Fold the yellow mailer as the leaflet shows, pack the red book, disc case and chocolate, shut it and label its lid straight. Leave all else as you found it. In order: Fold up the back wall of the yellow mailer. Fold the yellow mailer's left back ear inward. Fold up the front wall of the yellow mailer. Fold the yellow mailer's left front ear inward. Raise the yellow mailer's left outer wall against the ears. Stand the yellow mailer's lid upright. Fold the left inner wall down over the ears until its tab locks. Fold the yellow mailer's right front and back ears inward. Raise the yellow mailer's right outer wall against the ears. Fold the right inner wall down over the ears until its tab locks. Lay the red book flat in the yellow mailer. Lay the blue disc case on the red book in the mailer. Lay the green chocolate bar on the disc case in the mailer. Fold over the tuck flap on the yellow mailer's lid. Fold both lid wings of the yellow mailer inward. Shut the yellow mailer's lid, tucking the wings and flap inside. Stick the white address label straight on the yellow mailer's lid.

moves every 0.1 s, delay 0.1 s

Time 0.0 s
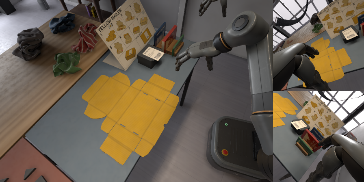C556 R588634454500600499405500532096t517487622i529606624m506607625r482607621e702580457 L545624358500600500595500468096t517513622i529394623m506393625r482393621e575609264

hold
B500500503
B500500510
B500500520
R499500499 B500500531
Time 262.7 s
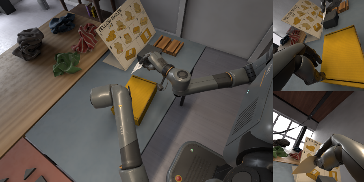C556 R490650386437561548473425561000t517540623i524551625m506544568r487541561e617652364 L460663346500600498508498400026t517474624i525432625m506432625r485431621e491636242

R471508456500496500500e471507485
R474510458500497501500e473505485 L500502500
R491516470 L500501500
R509521484500499500500
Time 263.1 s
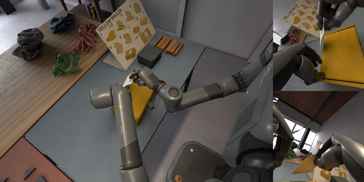C556 R479654367434561545471425559000t517540623i524551625m506544568r487541561e604655357 L460664346500600498509498400026t517474624i525432625m506432625r485431621e491636242

R518522491
R519521493
R517521493 L500501503
R513521493m500500501 L500504506
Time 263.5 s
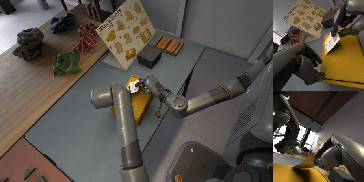C556 R486663363434561545471425559000t517540623i524551625m506544568r487541561e609655356 L460664346500600498509498400026t517474624i525432625m506432625r485431621e491636242

R510520494 L500509511
R508517496 L500511515
R505510498 L501507511
hold
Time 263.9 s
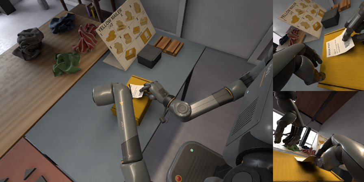C556 R491672361434561545471425559000t517540623i524551625m506544569r487541561e613655355 L460668352500600497509497400026t517474624i525432625m506432625r485431621e491637246

hold
hold
hold
hold
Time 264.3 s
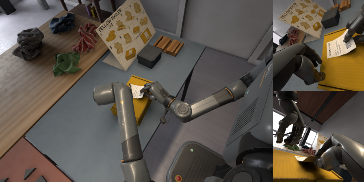C556 R491672360434561545471425559000t517540623i524551625m506544569r487541561e614655355 L460668352500600498509498400026t517474624i525432625m506432625r485431621e491637247

L499500501
hold
R499499500 L500500500
hold
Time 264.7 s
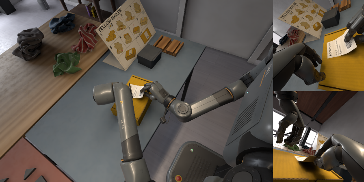C556 R491672360434561545471425559000t517540623i524551625m506544569r487541561e614655355 L460668352500600498509498400026t517474624i525432625m506432625r485431621e491637247

hold
R500500499500501500500
R499500498500502500500
R498500498500502500500
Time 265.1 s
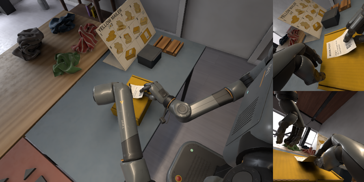C556 R491672360435561545471425559000t517540623i524551625m506544569r487541561e613655355 L460668352500600498509498400026t517474624i525432625m506432625r485431621e491637247

R498500498500502500500
R498500498500503500500
hold
R499500499500501500500
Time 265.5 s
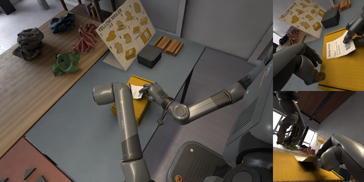C556 R490672359436561548474425560000t517540623i524551625m506544569r487541561e611656352 L460668352500600498509498400026t517474624i525432625m506432625r485431621e491637247

hold
hold
hold
L507501514505500500500
L514503529510500501500
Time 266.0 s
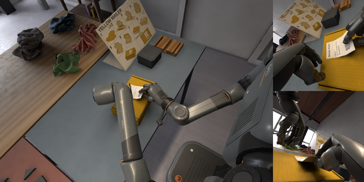C556 R489672359437561548474425561000t517540623i524551625m506544569r487541561e611656352 L460668352500600498509498400026t517474624i525432625m506432625r485431621e491637247

L518504535512501501500
L518503535512501501500
L517503534512500501500
L515504531511500501500
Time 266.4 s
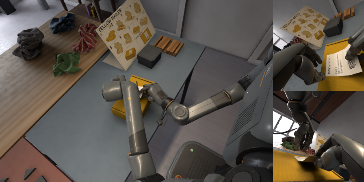C556 R490672359437561548474425561000t517540623i524551625m506544569r487541561e611656352 L466669367499599514508514401026t517475624i525432625m506432625r485431621e496640253

L509508519
L503512506502500501500
L501510500
L500507499
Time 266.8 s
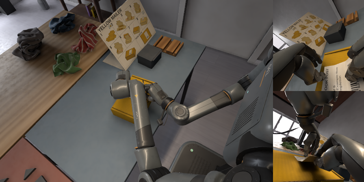C556 R490672359437561548474425561000t517540623i524551625m506544569r487541561e611656352 L470673376498597524508524403026t517475624i525432625m506432625r485431621e500643257

L500507499
L500509500t499501500
hold
hold
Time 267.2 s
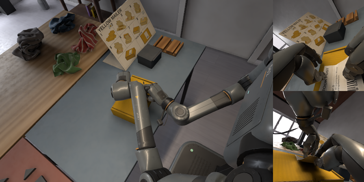C556 R490672359437561548474425560000t517540623i524551625m506544569r487541561e610656352 L470673376497597524508524403025t517473623i525432625m506432625r485431621e500643257

Rt501505499i500495499m500500499
Rt501506498 Lt500502501
Ri500494498m500500498r500500499
Rt501505499i500496499
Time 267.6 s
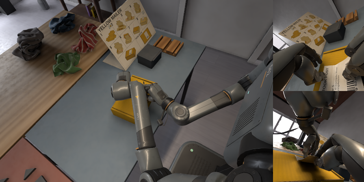C556 R490672359436561548474425560000t517540623i524551625m506544568r487541561e610656352 L471673376497597524508524403025t517473623i525432625m506432625r485431621e500643257

Rt501504499 Lt500503501
R499499502t500501500i500499500m500500501r500500501
R499498503t500499500i500501500r500500501
R499498504t500498500
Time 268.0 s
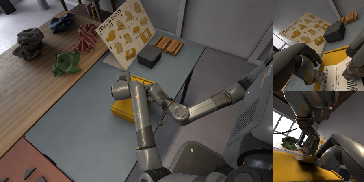C556 R490672359436561548474425560000t517540624i524551625m506544567r487541560e611656352 L471673376497597524508524403025t517473623i525432625m506432625r485431621e500643257

R499498504t500498499i500503500 Lt500504501
Rt500498500i500505501
R500500502t500496499i501512501m500500501r500500501
R506500498t500492500i502514501m500500504r500499503
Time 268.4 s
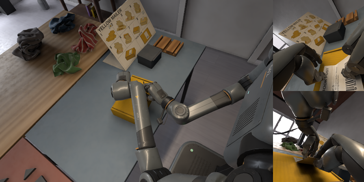C556 R489671360436561548474425560000t517536624i524549625m506544568r487541561e611656352 L470673376497597524508524403025t517473623i525432625m506432625r485431621e500643257

R512500494t500492499i501510499m500500505r500499504
R516499491t499495499i500504499m500500505r500499504 Lt498504501
R517499491t499497499r500500503
R511499493t499499499 Lt496504501
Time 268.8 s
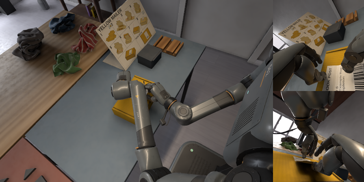C556 R494671359437561548474425561010t518527624i525562625m506544573r487540565e614656352 L471673376498597524508524403025t520474623i525432625m506432625r485431621e500643257

Rt500503500r500500501
Rt500505500 Lt497505501
Rt500505501
Lt497506501
